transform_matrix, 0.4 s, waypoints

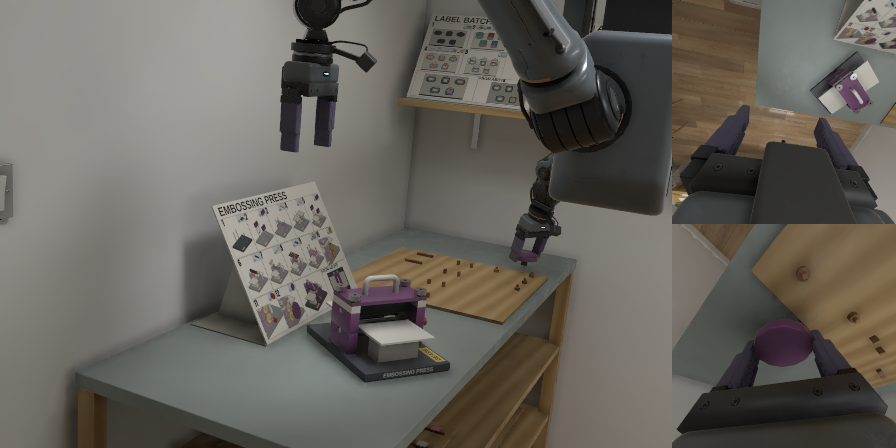R 321 -802 900, 23 -15 -96, 53 85 0, 72. L 432 315 1300, 0 0 -100, 0 -100 0, 94. Base. Camera -181 1391 1459, 44 -87 -23, -88 -47 8
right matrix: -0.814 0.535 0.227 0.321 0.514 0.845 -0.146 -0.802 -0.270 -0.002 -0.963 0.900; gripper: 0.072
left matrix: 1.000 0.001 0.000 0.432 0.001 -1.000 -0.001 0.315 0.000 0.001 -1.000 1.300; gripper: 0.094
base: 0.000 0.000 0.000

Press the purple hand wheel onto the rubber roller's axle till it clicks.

right matrix: -0.935 -0.029 0.353 0.320 -0.038 0.999 -0.019 -0.712 -0.352 -0.031 -0.935 0.910; gripper: 0.063
left matrix: 1.000 0.001 0.000 0.432 0.001 -1.000 0.000 0.315 0.000 0.000 -1.000 1.300
